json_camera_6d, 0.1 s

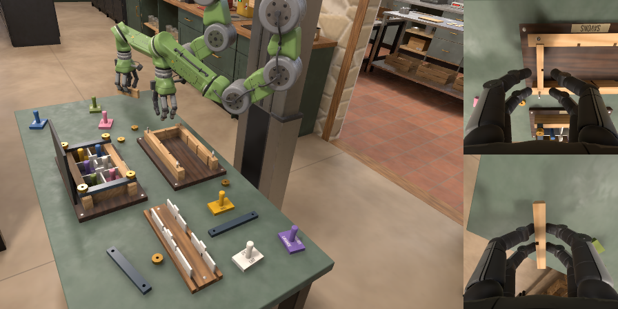R -481 -301 1514, -8 83 56, -39 49 -78, 10, tips 19 -13 145, 18 12 145, -18 13 145, -18 -13 145. L -251 -153 1228, -9 83 55, 53 51 -68, 30, tips 18 23 147, 18 -23 146, -18 -23 146, -18 23 147. Base. Camera 697, 9 -83 -55
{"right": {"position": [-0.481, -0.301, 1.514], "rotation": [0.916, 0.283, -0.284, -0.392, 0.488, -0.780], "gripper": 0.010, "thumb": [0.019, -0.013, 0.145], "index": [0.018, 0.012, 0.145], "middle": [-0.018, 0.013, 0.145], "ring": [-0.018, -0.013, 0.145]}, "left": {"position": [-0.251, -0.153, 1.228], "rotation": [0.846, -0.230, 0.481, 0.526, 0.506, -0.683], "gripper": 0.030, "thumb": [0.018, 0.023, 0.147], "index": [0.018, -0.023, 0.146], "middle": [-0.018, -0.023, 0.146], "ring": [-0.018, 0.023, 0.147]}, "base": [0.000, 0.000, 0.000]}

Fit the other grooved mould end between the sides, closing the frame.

{"right": {"position": [-0.488, -0.296, 1.501], "rotation": [0.784, 0.399, -0.476, -0.615, 0.393, -0.684], "gripper": 0.000, "thumb": [0.019, 0.009, 0.133], "index": [0.018, -0.020, 0.125], "middle": [-0.018, -0.020, 0.125], "ring": [-0.018, 0.021, 0.125]}, "left": {"position": [-0.251, -0.153, 1.228], "rotation": [0.846, -0.230, 0.481, 0.526, 0.507, -0.683], "gripper": 0.031, "thumb": [0.019, 0.024, 0.147], "index": [0.018, -0.023, 0.146], "middle": [-0.018, -0.023, 0.146], "ring": [-0.018, 0.024, 0.147]}, "base": [0.000, 0.000, 0.000]}
